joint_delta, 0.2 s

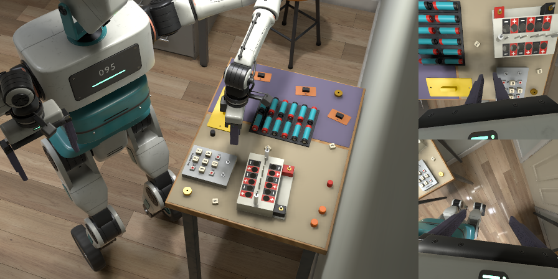R joints 128 63 -84 131 -49 107 -105, 259 -239 293, 0 0 -100, 0 -100 0, 128. L joints 117 65 -124 129 93 -76 103, 348 272 77, 0 -1 -100, 69 -73 0, 27. Torso joints 349. Base. Camera 1114 -363 1384, -49 35 -80, 59 80 -2

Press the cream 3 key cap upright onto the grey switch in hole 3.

R501499500499501501500500 L486546519432497474432500 B500500500
